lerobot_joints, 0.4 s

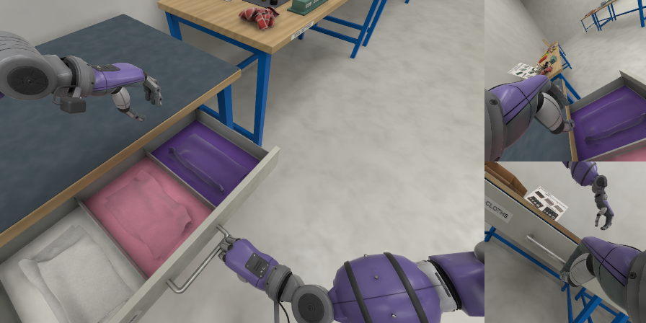R joints 72 37 -120 113 -67 -41 110, 282 62 718, 28 50 -82, 41 71 57, 0, tips 14 43 123, 17 51 125, 4 47 124, -12 51 121. L joints 98 76 -78 113 73 -36 13, 532 259 941, 19 -10 -98, -86 47 -21, 33, tips 15 -23 124, 21 -71 125, 4 -71 125, -13 -71 122. Torso joints 408. Base. Head 6 54. Camera 166 7 1278, 58 6 -81, 10 -99 0
{"right_j1.pos": 72.2, "right_j2.pos": 36.7, "right_j3.pos": -120.2, "right_j4.pos": 112.7, "right_j5.pos": -66.6, "right_j6.pos": -41.3, "right_j7.pos": 109.7, "right_grip.pos": 0, "right_thumb_x.pos": 13.5, "right_thumb_y.pos": 43.2, "right_thumb_z.pos": 122.9, "right_index_x.pos": 17.0, "right_index_y.pos": 51.3, "right_index_z.pos": 125.4, "right_middle_x.pos": 3.6, "right_middle_y.pos": 46.5, "right_middle_z.pos": 123.7, "right_ring_x.pos": -12.1, "right_ring_y.pos": 51.1, "right_ring_z.pos": 121.1, "left_j1.pos": 97.7, "left_j2.pos": 76.4, "left_j3.pos": -78.1, "left_j4.pos": 113.2, "left_j5.pos": 72.5, "left_j6.pos": -36.2, "left_j7.pos": 13.1, "left_grip.pos": 34, "left_thumb_x.pos": 14.9, "left_thumb_y.pos": -23.1, "left_thumb_z.pos": 124.1, "left_index_x.pos": 20.8, "left_index_y.pos": -70.7, "left_index_z.pos": 125.2, "left_middle_x.pos": 4.3, "left_middle_y.pos": -70.7, "left_middle_z.pos": 124.8, "left_ring_x.pos": -12.7, "left_ring_y.pos": -70.8, "left_ring_z.pos": 121.8, "t1.pos": 407.9, "forward.pos": 0.0, "left.pos": 0.0, "turn_left.pos": 0.0, "pan.pos": 5.8, "tilt.pos": 54.4}

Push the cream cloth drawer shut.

{"right_j1.pos": 74.1, "right_j2.pos": 30.3, "right_j3.pos": -118.6, "right_j4.pos": 108.6, "right_j5.pos": -60.2, "right_j6.pos": -40.7, "right_j7.pos": 108.1, "right_grip.pos": 0, "right_thumb_x.pos": 18.0, "right_thumb_y.pos": 64.5, "right_thumb_z.pos": 112.9, "right_index_x.pos": 19.9, "right_index_y.pos": 35.4, "right_index_z.pos": 118.5, "right_middle_x.pos": 4.3, "right_middle_y.pos": 42.6, "right_middle_z.pos": 120.9, "right_ring_x.pos": -12.1, "right_ring_y.pos": 51.2, "right_ring_z.pos": 121.1, "left_j1.pos": 97.6, "left_j2.pos": 76.4, "left_j3.pos": -78.2, "left_j4.pos": 113.1, "left_j5.pos": 72.6, "left_j6.pos": -36.0, "left_j7.pos": 13.0, "left_grip.pos": 34, "left_thumb_x.pos": 15.0, "left_thumb_y.pos": -23.0, "left_thumb_z.pos": 124.1, "left_index_x.pos": 20.5, "left_index_y.pos": -71.2, "left_index_z.pos": 125.1, "left_middle_x.pos": 4.0, "left_middle_y.pos": -71.2, "left_middle_z.pos": 124.6, "left_ring_x.pos": -13.1, "left_ring_y.pos": -70.1, "left_ring_z.pos": 122.1, "t1.pos": 408.7, "forward.pos": 0.2, "left.pos": -0.1, "turn_left.pos": 0.0, "pan.pos": 5.7, "tilt.pos": 54.4}
